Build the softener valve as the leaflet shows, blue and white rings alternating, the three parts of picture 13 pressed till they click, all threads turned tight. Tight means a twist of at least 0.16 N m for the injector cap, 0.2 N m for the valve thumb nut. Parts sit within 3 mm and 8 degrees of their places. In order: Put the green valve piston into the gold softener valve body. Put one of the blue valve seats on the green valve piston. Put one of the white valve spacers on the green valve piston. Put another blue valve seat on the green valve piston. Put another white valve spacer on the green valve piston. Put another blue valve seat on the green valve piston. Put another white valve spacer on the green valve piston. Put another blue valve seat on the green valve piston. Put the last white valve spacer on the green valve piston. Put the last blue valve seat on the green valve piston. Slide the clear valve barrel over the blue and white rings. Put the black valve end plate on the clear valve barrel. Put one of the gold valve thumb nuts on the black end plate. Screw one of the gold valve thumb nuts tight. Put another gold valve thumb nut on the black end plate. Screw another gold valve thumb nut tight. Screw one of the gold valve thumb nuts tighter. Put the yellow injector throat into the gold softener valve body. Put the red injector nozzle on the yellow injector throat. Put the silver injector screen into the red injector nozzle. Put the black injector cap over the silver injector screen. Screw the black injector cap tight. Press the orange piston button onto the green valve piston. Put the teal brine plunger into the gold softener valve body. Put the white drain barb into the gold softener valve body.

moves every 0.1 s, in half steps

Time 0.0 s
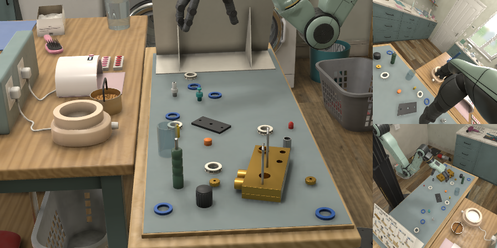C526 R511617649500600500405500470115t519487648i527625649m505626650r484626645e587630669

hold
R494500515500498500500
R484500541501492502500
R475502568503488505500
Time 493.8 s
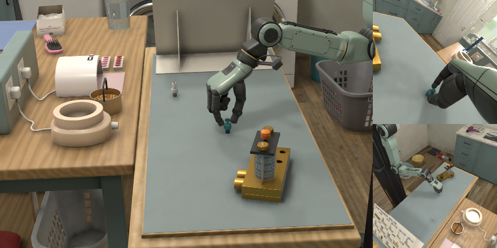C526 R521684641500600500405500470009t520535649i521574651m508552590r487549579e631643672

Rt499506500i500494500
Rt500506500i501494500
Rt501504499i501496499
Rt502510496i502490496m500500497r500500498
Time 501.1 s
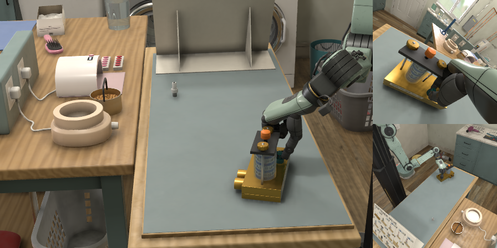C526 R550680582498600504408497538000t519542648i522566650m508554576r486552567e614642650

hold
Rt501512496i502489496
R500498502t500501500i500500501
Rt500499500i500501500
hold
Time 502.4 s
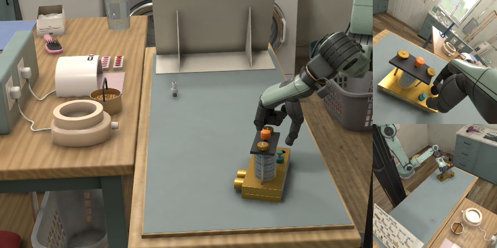C526 R547669587498600504406497535027t519524649i520587650m508552586r487548578e613642651

R459462574500484500500t500497500m499500503
R451480589500478500500
R450492595500476500500r500500501
R450500593500476500500m500500502
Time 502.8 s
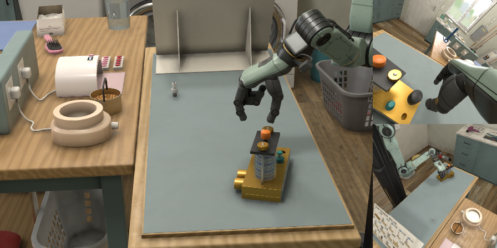C526 R537665606498600503402498518030t519522649i519591650m508552588r487548580e617643663

R454506587500478500500
R457508582501480502500
R460510579501480502500
R460512577500480502500i500499500
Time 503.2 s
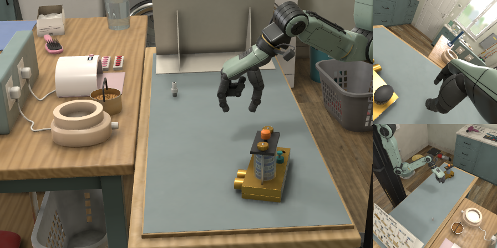C526 R527667624498600502400498502030t519522649i519591650m508552590r487548580e624644671

R460512577500482502500
R460514577500484500500
R460514577500484500500
R457512580500486502500
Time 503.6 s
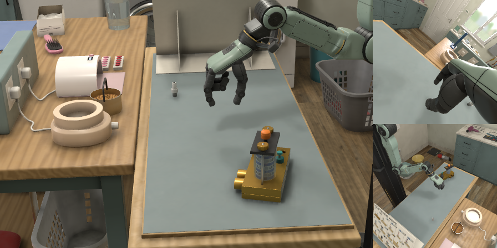C526 R518670642499600501401499488030t519522649i519591650m508552590r487548580e626644671

R455514584500488502500
R454514587500490500500
R451514591502494500500
R448512592502496500500
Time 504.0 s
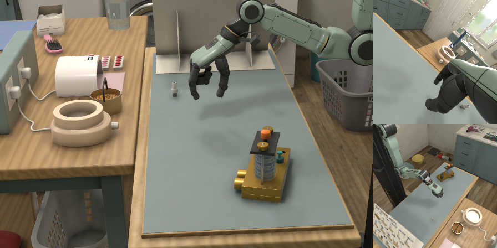C526 R509672659499600500402499482030t519522649i519591650m508552590r487548580e620644670

R450512593
R450508593500498500500
R450506593500496498500
R450502593502496499500
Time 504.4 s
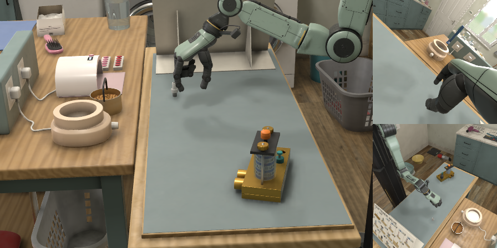C526 R497675683500600500402500478030t519522649i519591650m508552590r487548580e607643673

R450500593502496500500
R451498589500494500500
R457496584500490500500
R463500573502490500500
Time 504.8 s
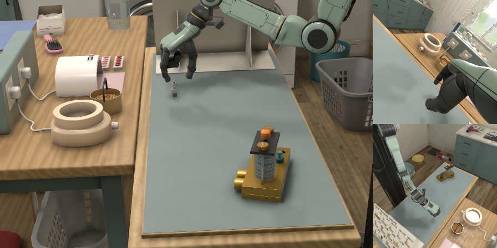C526 R486674702500600499404500472030t519522649i519591650m508552590r487548580e592639682

R472508557502494500500
R481510534502496500500
R492504515
R500500502
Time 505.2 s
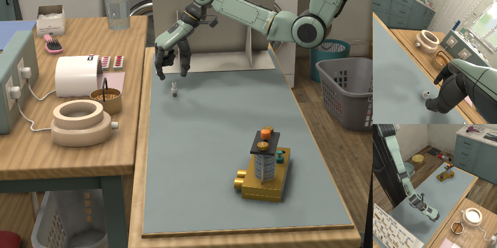C526 R483676709500600500405500470030t519522649i519591650m508552590r487548580e586636687

hold
hold
hold
R499508498t500502500i500498500
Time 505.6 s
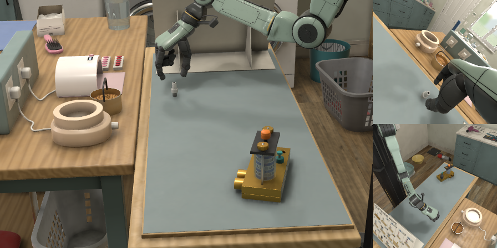C526 R483676709500600500405500470030t519522649i519590650m508552590r487548580e586636686

R499514496t500505500i500495500
R501522496i500495500
R500526498t500504500i500495500
R500526498t500504500i500495500
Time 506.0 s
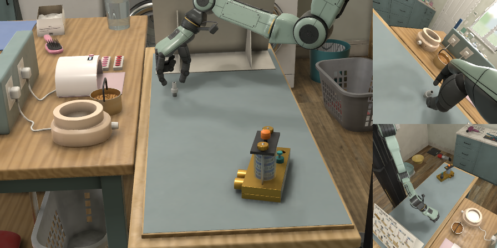C526 R483680708500600500405500470023t520527649i520586650m508552590r487548580e587636686

R500522500i501495500
R500516500t500504500i501494500
R502512500t500504500i501495500
Rt500504500i500495500
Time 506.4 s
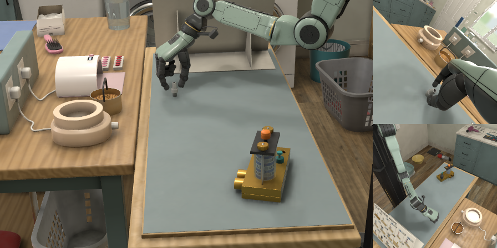C526 R483685708500600500405500470014t520532649i521579650m508552590r487548580e588636686

Rt500504500i500495500
Rt500504500i500495500
R500500500498500500500t500504500i501494500
Rt500504500i501494500
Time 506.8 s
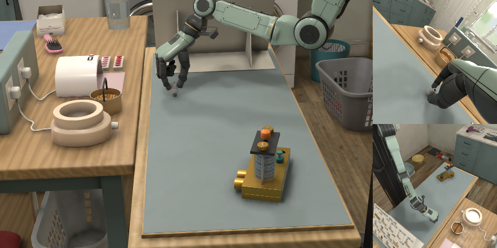C526 R483685708500600500405500470006t520537649i521572650m508552590r487548580e588636686

Rt500504500i501494500
Rt499505500i500494500
Rt499500500i500497500
Rt501506498i501494497m500500499r500500499
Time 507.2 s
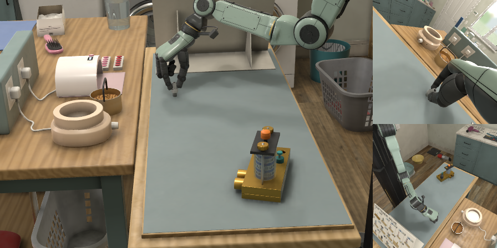C526 R483684708500600500405500470003t519538649i522568651m508552590r487548580e588636686

Rt502512496i502489495m500499496r500500496
R500498498t502516495i502486494
R504484491500496500500m500500496r500500496
R511468480500492500500m500500496r500500497
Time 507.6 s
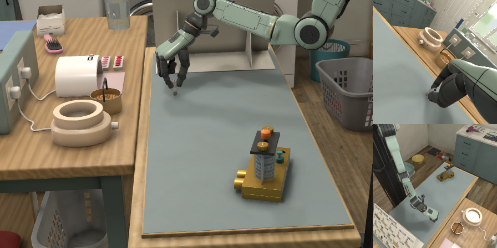C526 R484682707500600500405500468000t520540648i522567650m508552585r487548575e588637686

R527468457500486502500m500500496r500500497
R541478434500476502500m500500496r500501497
R551484418500470500500
R555488413500468500500m500500496r500501497
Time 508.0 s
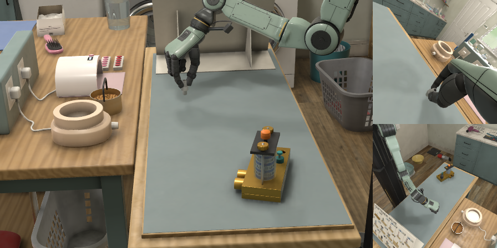C526 R493677691499600500413499451000t520540648i522567650m508552581r486549572e594639681

R557492411498468500500
R559492412498466500500m500501497r500501497
R559492412498466500500
R559494412497466497500
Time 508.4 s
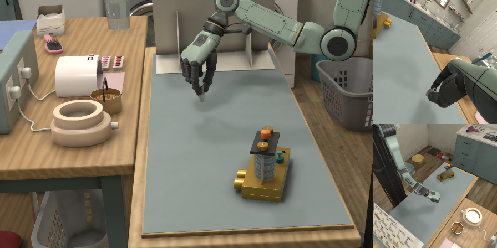C526 R506675672498600500428498430001t520540648i522567650m508553577r486550568e604642675

R561494412497466497500m500501498r500501499
R560494414498466500500
R560494414498466500500
R560494414496464499500
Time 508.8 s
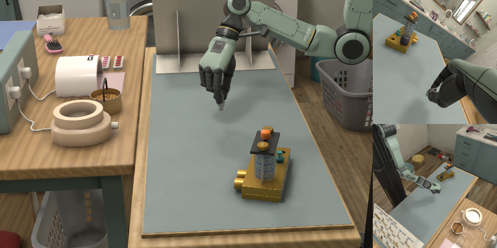C526 R519674652498600499448498414001t520540648i522567650m508554576r486551568e612643671

R561494412496464499500
R561494412498464500500
R559494412498464500500
R559494412497466497500
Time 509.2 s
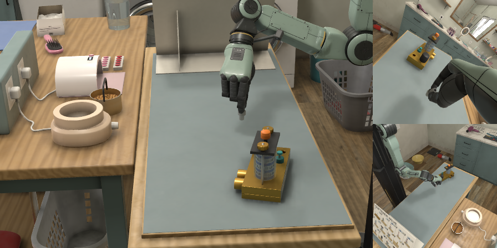C526 R533672633499600498474498404001t520540648i522567650m508554576r486551568e617644669

R559494412497466497500
R555492411496464499500
R554494408496464499500
R552496408496466499500
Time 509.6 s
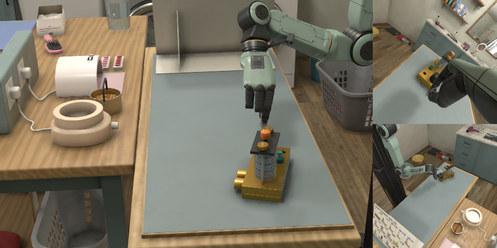C526 R545671613500600497500497400001t520540648i522567650m508554576r486551568e618644668

R546500413496468499500
R540504421497470497500
R532514438499476498500
R521522456498484500500
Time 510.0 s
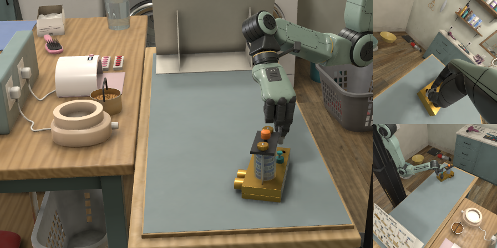C526 R553673597501600497520497402001t520540648i522567650m508554576r486551568e614643666

R512516476
R504504493496498499500
R500500500
hold
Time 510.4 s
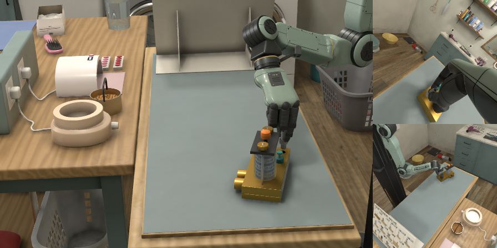C526 R554674595501600496522495403001t520540648i522567650m508554576r486551568e614643665

hold
R499502496
R498502491501500502500
R496500491
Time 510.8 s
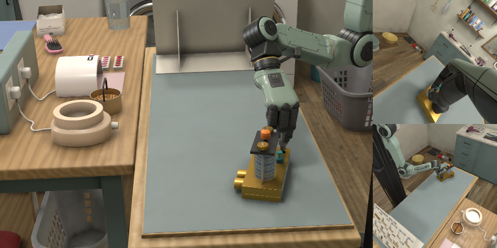C526 R554675594500600496522496403001t520540648i522567650m508554576r486551568e614643665

R496502491501500502500
R497504495
R498506500
R500506500
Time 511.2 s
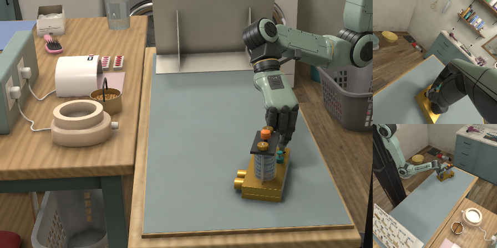C526 R553676593500600497522497403001t520540648i522567650m508554576r486551568e613643665

R502506500
R500506500
R500506500
R500508500
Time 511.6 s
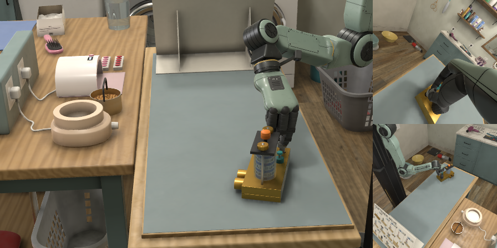C526 R553676593499600496522497403001t520540648i522567650m508554576r486551568e613643665

R500512500
R500516500
R498500500500500500500
R500500500
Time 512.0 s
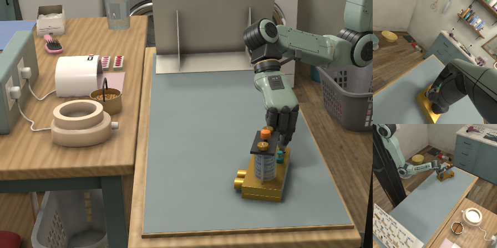C526 R553676593499600496522496403001t520540648i522567650m508554576r486551568e613643665

hold
R500502500
hold
hold
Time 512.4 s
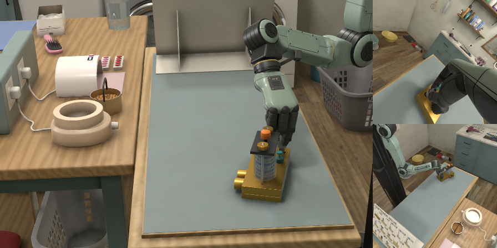C526 R553676593499600496522496403001t520540648i522567650m508554576r486551568e613643665

R500500500
R500496500
hold
hold
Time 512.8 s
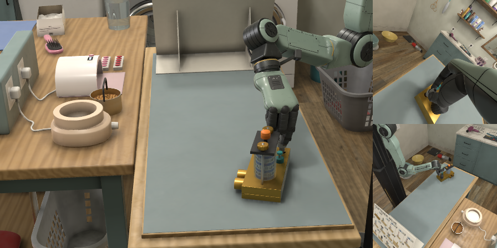C526 R553675593499600496522496403001t520540648i522567650m508554576r486551568e613643665

hold
R502500500502500500500
R502500499
R502500499
R502502500
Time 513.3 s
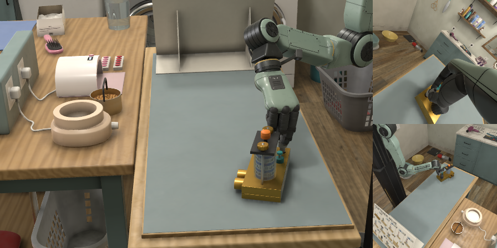C526 R553676593499600497522497403001t520540648i522567650m508554576r486551568e613643665

R500504500
R500506500t503515496i502487496
R500506500
R500506500
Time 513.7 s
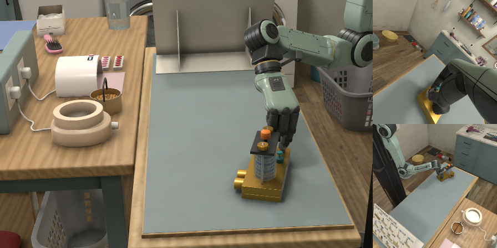C526 R553677593499600497522497403001t520541648i522568650m508554575r486551568e614643665

R500508500
R500510500
R500508500
R500504500
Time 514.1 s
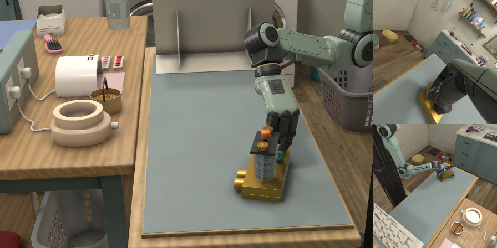C526 R554679593499600497522497403001t520541648i522568650m508554575r486551568e614643665

hold
hold
R500504500t501516494i503482493m500500501
R500508500t503524491i505475489
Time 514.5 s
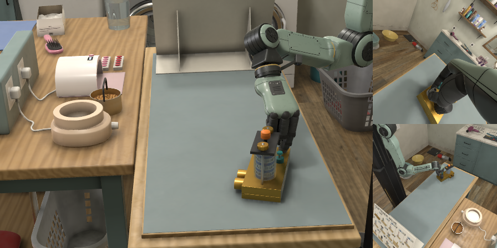C526 R554679593499600497522497403000t520541648i522568650m508554576r486551568e614643665

R500510500t503525490i505474488
R500510500t503527490i505473488
R500512498
R500516498502500499500
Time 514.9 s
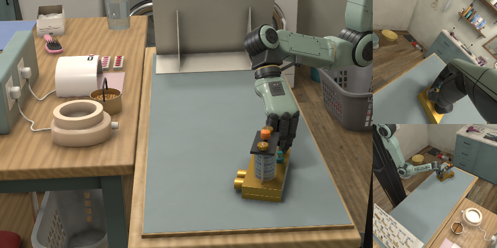C526 R553680593499600497522497403000t520541648i523567650m508554576r486551568e614643665

R500520500
R502524500
R502526500
R500528498
